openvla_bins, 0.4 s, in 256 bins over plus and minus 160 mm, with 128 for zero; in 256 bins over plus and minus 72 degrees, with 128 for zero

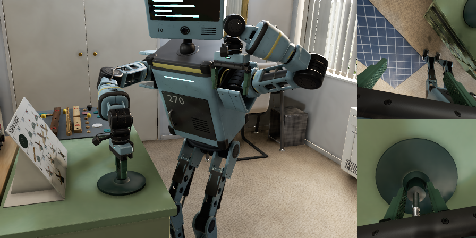R -210 196 1296, -2 95 30, -50 -27 82, 40. L 174 -104 1198, -2 95 32, -78 -21 59, 110. Base. Camera 643, 1 -95 -31

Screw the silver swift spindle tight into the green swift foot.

128 128 128 129 47 102 93 128 128 128 128 128 128 255 128 128 128
